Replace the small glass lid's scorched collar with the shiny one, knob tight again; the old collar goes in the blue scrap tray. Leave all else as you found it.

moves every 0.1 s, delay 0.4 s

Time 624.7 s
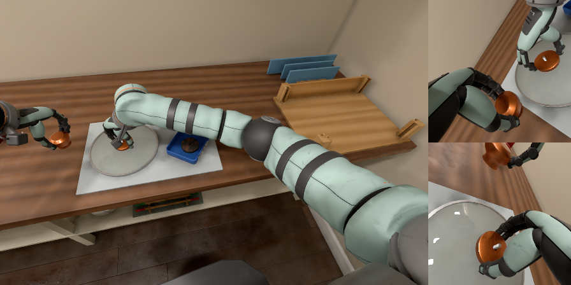C552 R438622341500600500412500548051t512508604i518571605m503571605e531581314 L409603328501600500488500401038t514487605i518437605m504437605e388591241

R522482491500500499500m500507500 L519500507500483500500
R535490486499499498500t501495500i500504500 L519500507500483500500
R545502483498498498500 L519500507500483501500t501479496
R548508482498498498500 L519500507500483501500
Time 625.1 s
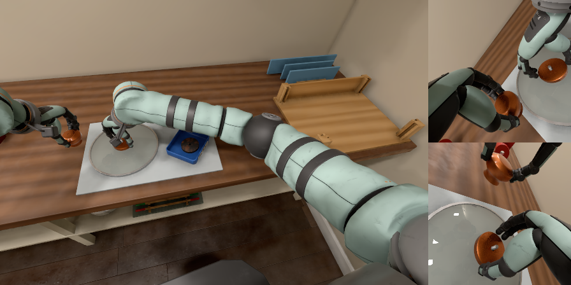C552 R438620341500600500412500548055t512506604i518573605m503574605e532579315 L416604331500600500508500400038t514487605i518437605m504437605e392591246

R545508482 L519500507501484500500
R534506486499499498500 L519501506501484500500t500480496i499513497m501506498
R522504491 L518501506500483500500
R511502495 L517501507500483500500
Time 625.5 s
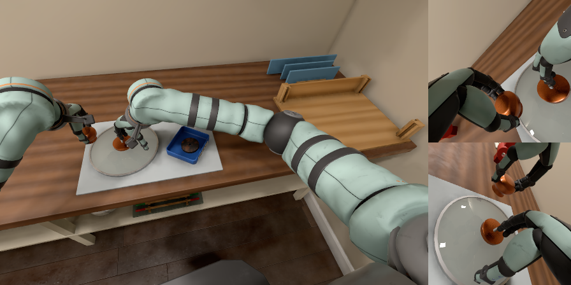C552 R452616335502600499412502547070t513498604i518580606m503580605e545581318 L423605334500600499534500406038t514487605i518437605m504437605e398592253

R504500498499500499500 L517501507500484500500t501479496
R501498499 L516503505500485500500
L513505504500488500500
L508508502500493500500
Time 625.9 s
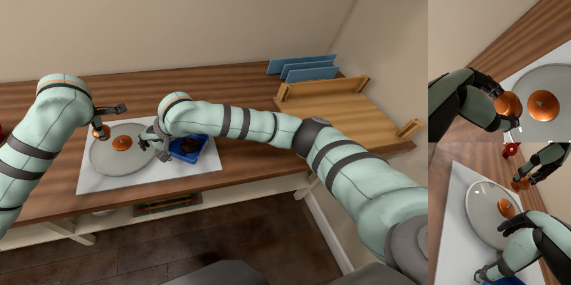C552 R467620330504600499411504545070t513498605i518580606m503580605e559584317 L431606338500600500557500418038t513487605i518437605m504437605e408594261

L504510500501497500500
L500507499
L499501498
hold
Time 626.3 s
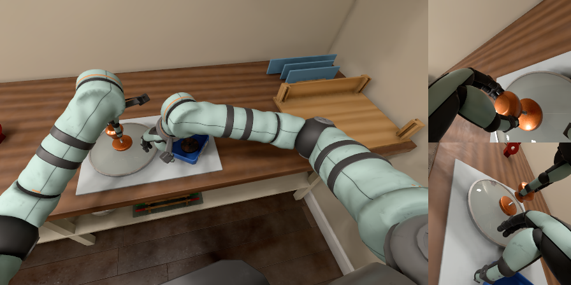C552 R468620329505600498411505545070t513498605i518580606m503580605e560584317 L437608341500600499574499433038t513487605i518437605m504437605e420595266

hold
hold
hold
hold
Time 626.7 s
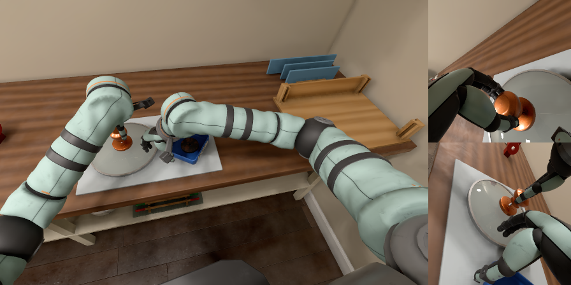C552 R468620329505600498411505545070t513498605i518580606m503580605e560584317 L438612341500600500576500435038t513487605i518437605m504437605e420596266

R499499498 L499497498
hold
L500498499
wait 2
Lt502479495i499514497m500507498
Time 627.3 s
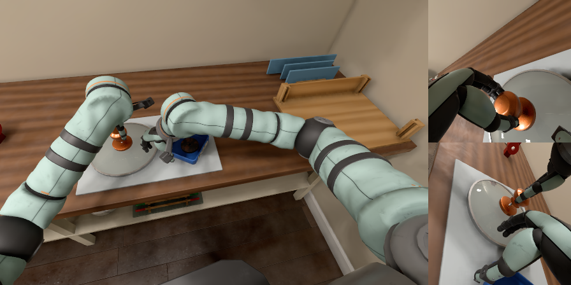C552 R468620329505600498411505545070t513498605i518580606m503580605e560584317 L438611341500600500576500435038t513487605i518437605m504437605e420596266

L499499498
L498500498
L498501498t502477495i499515497
L499502498m500508498
L500503499
L501503499
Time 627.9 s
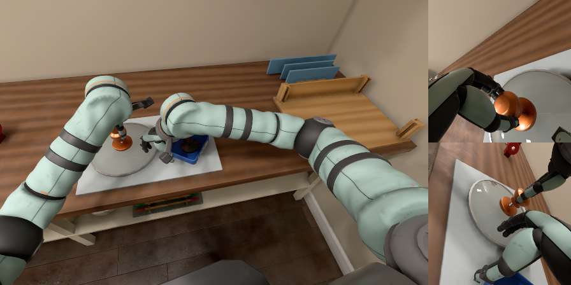C552 R468620329505600498411505545070t513498605i518580606m503580605e560584317 L438612341500600500576500435038t513487605i518437605m504437605e420596266

L501504499
L500498499
hold
hold
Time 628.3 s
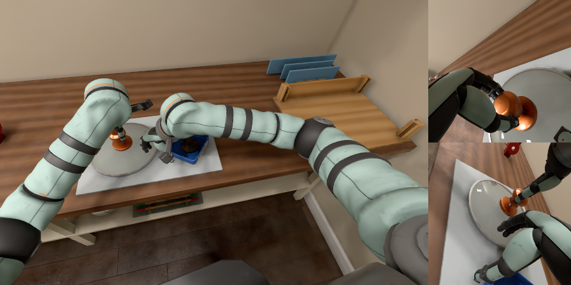C552 R468620329505600498411505545070t513498605i518580606m503580605e560584317 L437613341500600500576500435038t513487605i517437605m503437605e419596265

hold
hold
hold
L501498499t501478496m501507498
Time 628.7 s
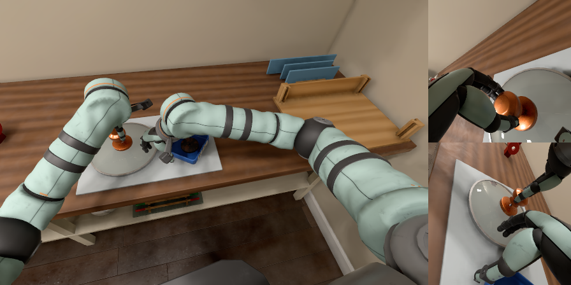C552 R468620329505600498411505545070t513498605i518580606m503580605e560584317 L437613341500600500576500435038t513487605i517437605m503437605e419596266

L501497499
L501497498
L501497498
L501498498t501479496i499514497
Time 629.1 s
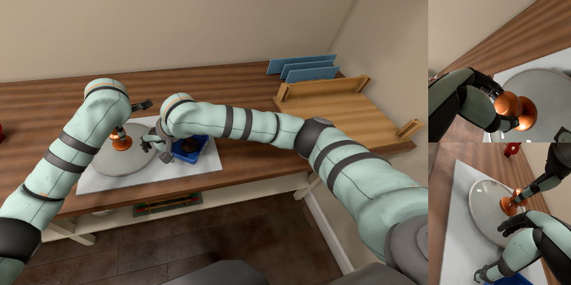C552 R468620329505600498411505545070t513498605i518580606m503580605e560584317 L437613341500600500576500435038t513487605i517437605m503437605e419596265

L501500498i499513497
L500502498m501506498
L500503499
L500503499
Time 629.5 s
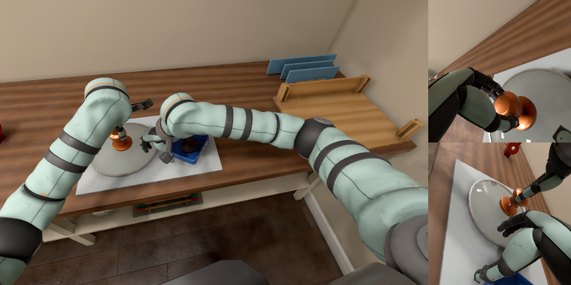C552 R468620329505600498411505545070t513498605i518580606m503580605e560584317 L438612341500600500576500435038t513487605i517437605m504437605e420596265

L500503499
L500502498
L500502498t502478495i499514497m500507498
L500502499
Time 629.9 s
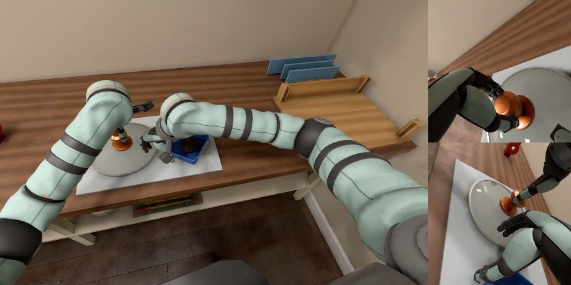C552 R468620329505600498411505545070t513498605i518580606m503580605e560584317 L438614341500600500576500435038t513487605i517437605m504437605e420597265

L500498499t502477495i499515497
Lt502476494i500516496m501508498
hold
hold
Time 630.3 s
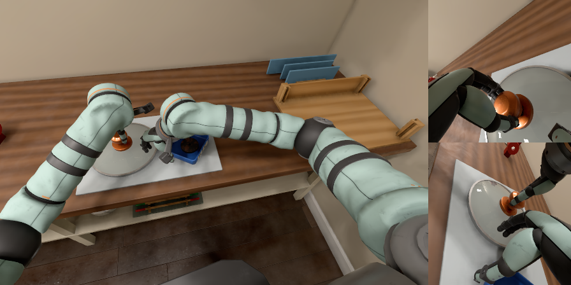C552 R467620329505600498411505545070t513498605i518580606m503580605e560584317 L438615341500600500576500435038t513487605i517437605m504437605e419597265

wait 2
R498498497502499500500t500502500i500499500m501498500 L501499498500508500500
R495498495504497500500t500505500i500496500m501495500 L501499498500518500500t500481497i499512498m500506499
R490499491507495499500m500495500 L501499498500527500500t500485498i499510498m500505499
R487499488510492498500t500505500i500496500m500495500 L501499498500534500500t500488499i499509499m500504499
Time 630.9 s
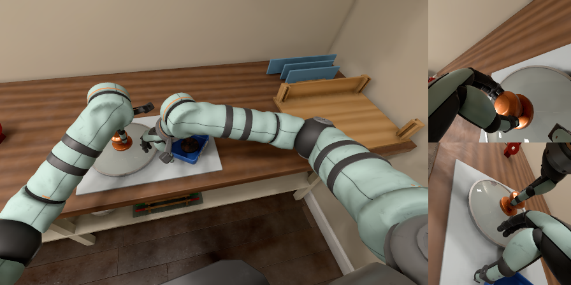C552 R468620329505600498411505545070t513498605i518580606m503580605e560584317 L438615341500600500576500435038t513487605i518437605m504437605e419597265

R484499486512491498500t500505500i500496500m500496500 L500499498499536500500t500491499i499507499m501504499
R483499485513490499500i500496500 L500499498499537500500t500492499m501503499
R482499485514490499500t500504500i500498500 L500500499500537500500i500507499
R482499486514490499500t500511500i500493500m500496500 L500500499500537499500t499490499i500509499m500504499
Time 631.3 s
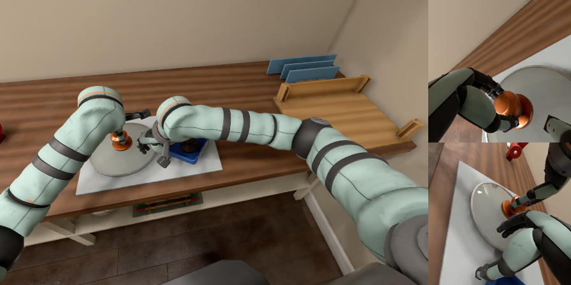C552 R465620327505600504409503542062t513502605i518577606m504576605e558584317 L438615341500600500557500418038t513487605i517436605m504437605e412595262

R482499488514489498500t500502500i500499500m500499500 L500500498500537499500t500487498i500511498m500505499
R481499491514489498500t500497500 L500500499500536499500t500485498i499512498m500506499
R479499496514490499500 L500500499500536499500
R478500501514490499500m500501500 L500500499500537500500
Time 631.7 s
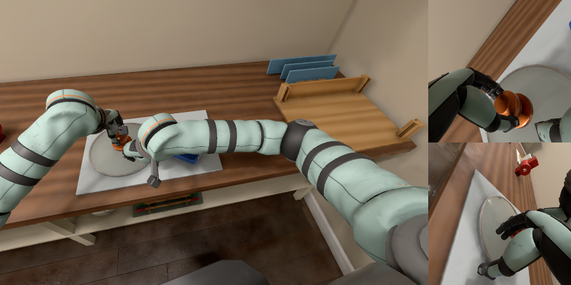C552 R458620322506597524404499528054t513507605i518573606m504573605e550585316 L438615341499600500505500400039t513487605i517435605m504436605e401591257

R476500506514490499500 L500500499499537500500
R476500510513490499500 L500500499499537500500
R480503510512490498500 L500500499500537500500t500487498i500511498
R486506507511491499500 L500500499500535500500
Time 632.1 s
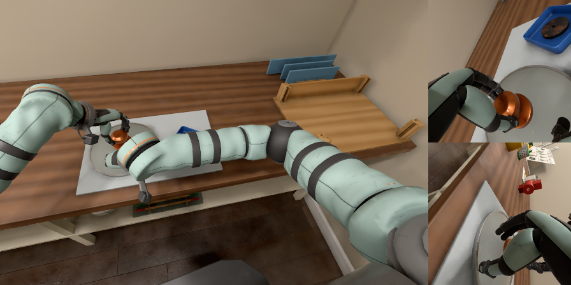C552 R449620320502589545401497511051t513508605i518572606m504571605e542585315 L438615341500600500452500412038t513487605i517436605m503436605e397588256

R493506503508494500500 L500500499499530500500
R499507499505497500500 L500501499499523500500i500510498m501505499
R502508497502498500500 L500500499500512500500
R502509497 Lt499487498
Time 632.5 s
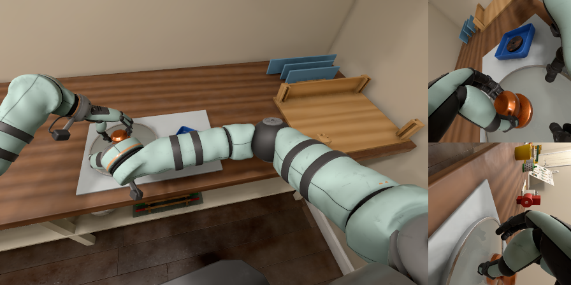C552 R438621324497578562400499496053t513507605i518572606m504572605e535583314 L438615341500600500412500452038t513487605i517436605m503436605e400583262

R501511497 Li499510498
R501512498
R502511499t507500500
Rt510501500i505499500 Lt502486498
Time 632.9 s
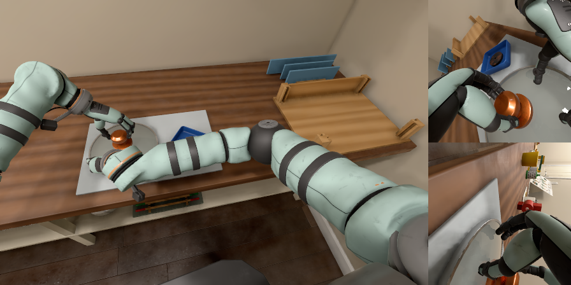C552 R436624324492573568401500489053t511507605i518572606m504572605e533584314 L438615341500600500401500483038t513487605i518436605m504436605e405580268

Rt512500501
R501509501t514501501i506498501
Rt515501501i507498501 Lt502489499i500508499m500504499
Rt517501501i507497501 L499500500t501496500i500503500m500501500
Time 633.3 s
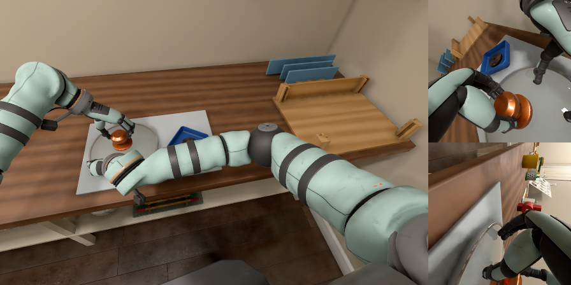C552 R436626324491572569401499488054t505506604i513573605m503572605e533586313 L438615341500600500401500483038t511487605i517436605m504436605e405580269

Rt518502501i507497501 Lt500501500i500499500m500499500
Rt518502501i507496501 Lt500501500i500499500m500499500
Rt519503501i507496501 Lt500502500i500498500m500498500
Rt520503501 L499500500t500502500i500498500m500498500
Rt521504500 Lt500505500i500495500m500494500
Rt515502501i505497501 Lt501505500i500494500m500492500
Rt507507500i503496500m500498499 Lm500495500
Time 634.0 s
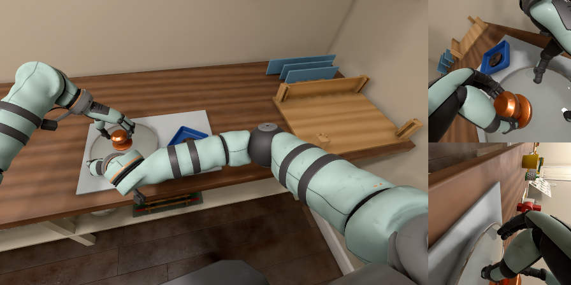C552 R436625324491572569401499488055t507505604i515574605m504572605e533585314 L438615341500600500401500483042t512489605i518434605m504434605e405580270

Rt506512500i502492500m500496500 Lt501501500i500498500
Rt506518499i502489500m500495500
Rt507516500m500496500
Rt507513500i504491500m500499500 L499498501
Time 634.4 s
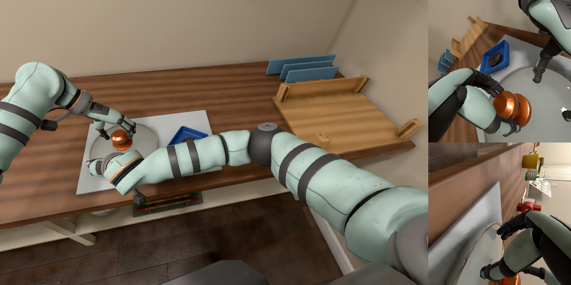C552 R436625324491572569401499488055t508505604i516573605m504572605e533585314 L438616341500600500401500483053t512493605i518429605m503428605e405580270

Rt508506500i504494500m500501500
Rt508503500i504496500m500502500 L501497501
Rt508501501i504497501m500502500 L505495501
Rt508500501m500502500 L509495503
